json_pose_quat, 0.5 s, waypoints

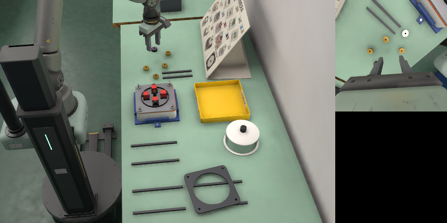R 224 -415 914, -1 0 -100, -71 70 1, 46. Base. Camera -1079 -398 1912, 67 -3 -74, -8 -100 -3
{"arm": {"position": [0.224, -0.415, 0.914], "rotation": [0.002, 0.387, -0.922, -0.003], "gripper": 0.046}, "base": [0.000, 0.000, 0.000]}

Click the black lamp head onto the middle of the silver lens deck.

{"arm": {"position": [0.322, -0.419, 0.880], "rotation": [-0.002, 0.491, -0.871, -0.003]}}
